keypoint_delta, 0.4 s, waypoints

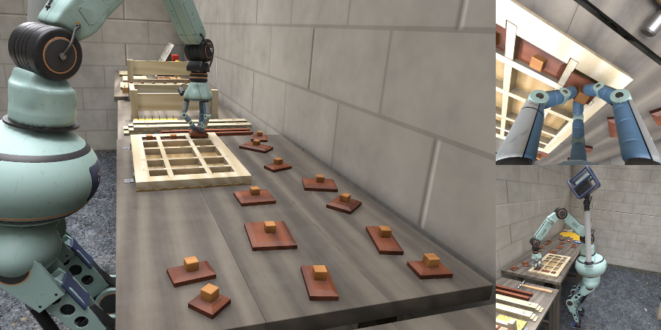R -156 328 1368, -1 99 -12, 96 4 28, 14, tips 0 -11 144, 15 8 145, -15 8 145. Base. Camera 388, 1 32 95, 100 -4 0

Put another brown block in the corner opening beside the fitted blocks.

R502509501516503511489501503t500503499i475495486m524495486 B500500500
